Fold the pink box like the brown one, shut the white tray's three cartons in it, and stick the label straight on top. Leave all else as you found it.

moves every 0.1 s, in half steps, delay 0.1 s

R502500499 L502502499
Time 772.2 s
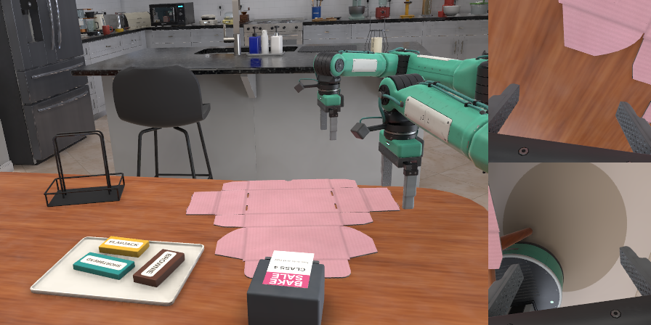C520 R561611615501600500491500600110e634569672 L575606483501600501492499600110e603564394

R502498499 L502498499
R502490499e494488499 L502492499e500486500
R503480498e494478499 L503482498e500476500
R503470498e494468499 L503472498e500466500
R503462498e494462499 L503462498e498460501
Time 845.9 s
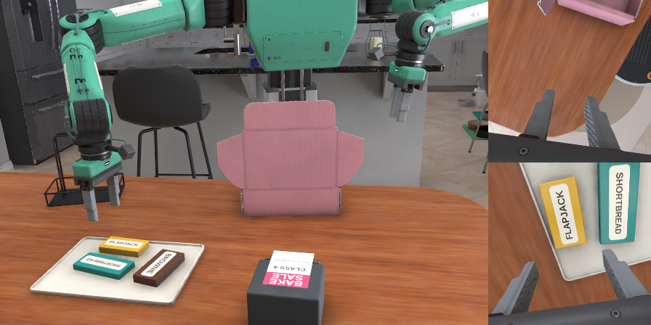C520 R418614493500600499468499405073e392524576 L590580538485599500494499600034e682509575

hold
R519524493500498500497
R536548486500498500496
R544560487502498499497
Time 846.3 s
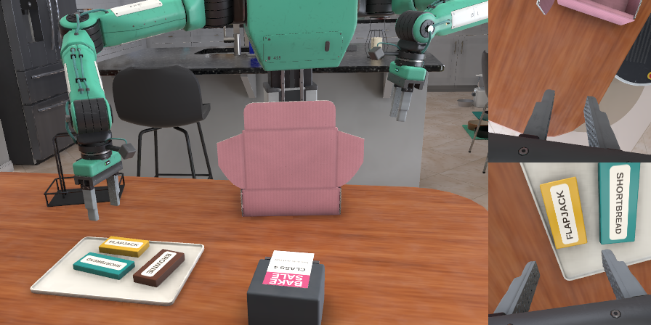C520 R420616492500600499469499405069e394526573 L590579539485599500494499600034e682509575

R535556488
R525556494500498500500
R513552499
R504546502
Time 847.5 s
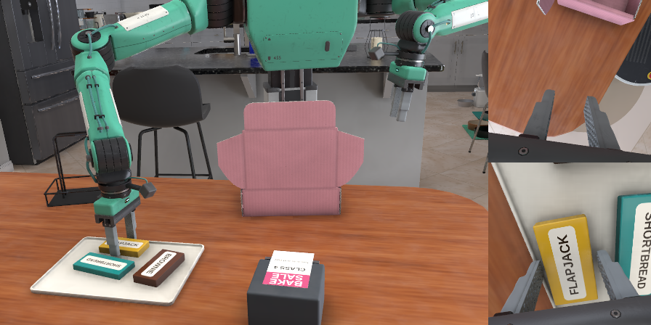C520 R426634490500600500470500405061e400535567 L590579539485599500494499600034e682509575

R501502502500500500497
hold
R501500502500500500497
hold
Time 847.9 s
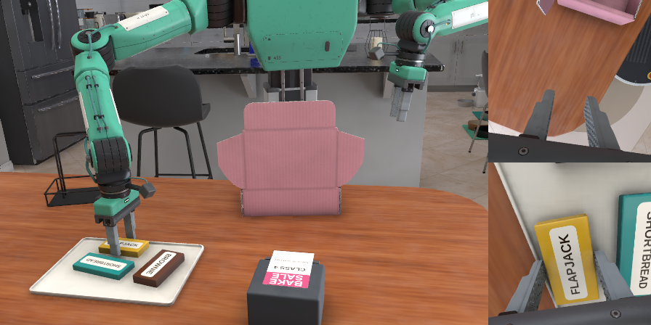C520 R426634490500600500470500405055e401535567 L590579539485599500494499600034e682509575

R501500502498500501497
hold
hold
R501498502
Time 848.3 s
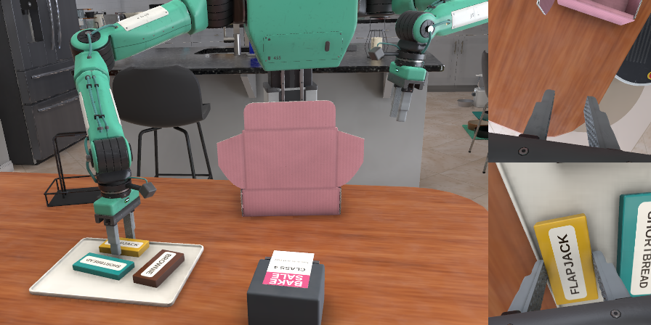C520 R426634490500600500470500405051e400535567 L590579539485599500494499600034e682509575

R501484502
R501464502500500500500e493478500
R501442502e485464507
R500426507500504500500
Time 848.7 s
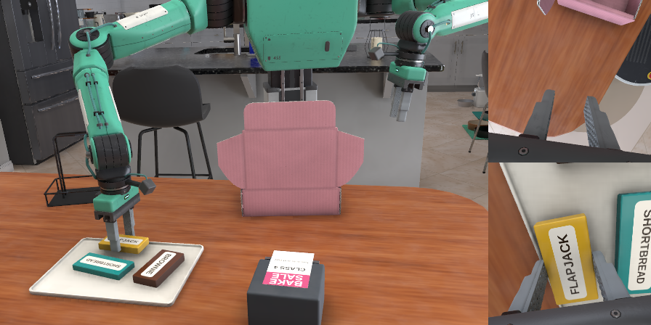C520 R427629490500600500470500405051e398531568 L590579538485599500494499600034e682509575

R501422523500512500500
R502430537500520500500
R502458529
R501482513500506500500
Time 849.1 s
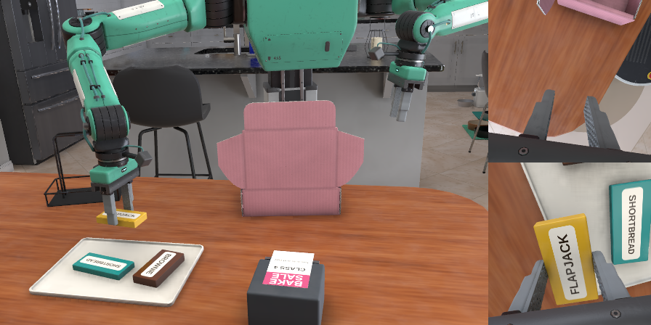C520 R426616494500600500462500407051e394526574 L590579539485599500494499600034e682510575

hold
R502502499
hold
hold
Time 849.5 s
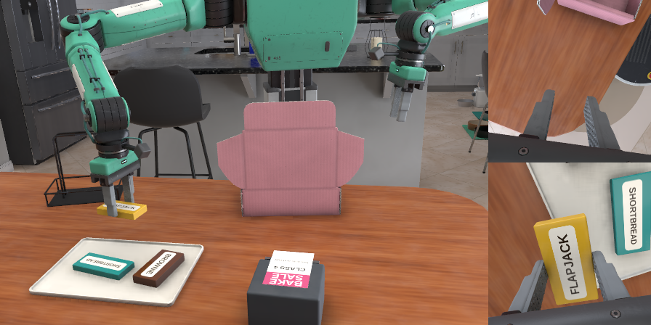C520 R426614495500600500460500408051e393525575 L590579538485599500494499600034e682510575

R493512474
R484524441
R482530424
R482530424
